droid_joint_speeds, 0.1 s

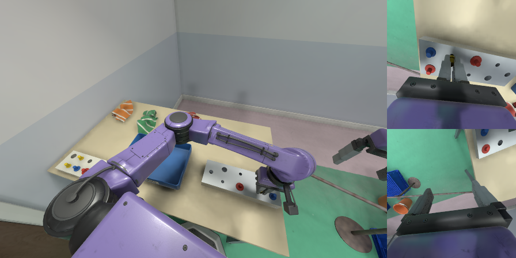R joints 152 47 34 97 -22 -101 59, 498 -312 1040, 0 0 -100, 0 100 0, 94. L joints 85 0 93 92 -57 -114 142, 378 -117 878, -1 0 -100, -22 98 0, 11. Torso joints 678. Base. Head 28 48. Camera 120 37 1392, 59 31 -74, 47 -88 0

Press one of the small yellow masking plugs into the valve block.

[0.01, -0.01, 0.00, -0.01, 0.02, -0.02, 0.01, 0.00, -0.02, 0.01, 0.01, 0.01, -0.02, -0.01, 0.00, 1.00, -0.007, 0.000, 0.000, 0.00, 0.00, 0.00]
